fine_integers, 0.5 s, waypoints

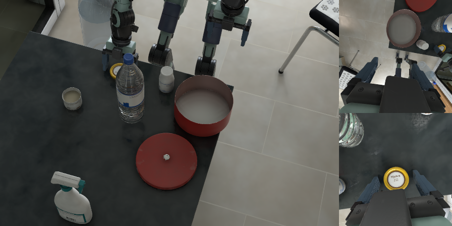R 402 -159 17, 29 0 -96, 0 -100 0, 94. L 381 199 318, 0 0 -100, 0 -100 0, 94. Camera 1468 323 1602, -51 -14 -85, -30 95 3
40223,-15865,1742,31066,-30,4626,9400,38062,19895,31769,31416,0,-2,9400

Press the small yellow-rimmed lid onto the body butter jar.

40223,-15865,1742,31061,-38,4619,6105,38053,19897,31750,31415,0,-15,9400
